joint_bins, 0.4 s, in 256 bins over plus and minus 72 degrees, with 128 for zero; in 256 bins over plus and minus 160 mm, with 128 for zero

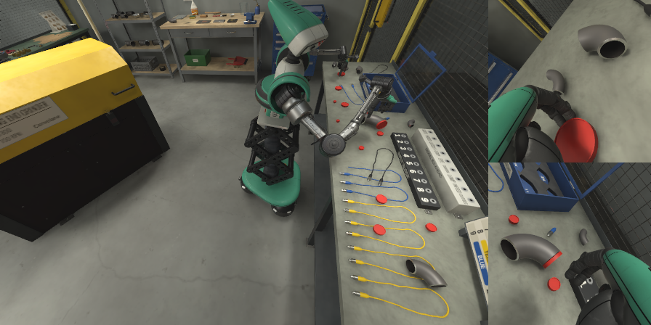R joints 62 40 -38 116 63 -89 16, 491 -95 1026, -1 1 -100, 78 63 0, 70, tips 15 4 125, 24 89 125, 6 89 125, -10 40 66, -22 39 59. L joints 21 76 -14 71 46 -64 59, 458 705 868, -1 1 -100, -42 -91 0, 57, tips 15 -11 124, 23 -84 126, 6 -83 125, -10 -40 66, -21 -39 60. Torso joints 242. Base. Camera 49 -1055 1647, -19 63 -75, 98 21 -7

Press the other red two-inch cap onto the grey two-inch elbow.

137 105 116 100 129 136 102 189 128 128 128 128 128 128 128 128 128 128 128 128 128 128 128 128 128 128 128 128 128 128 110 128 125 128 128 129 128 128 129 128 128 128 127 128 128 127 128 128 128 128
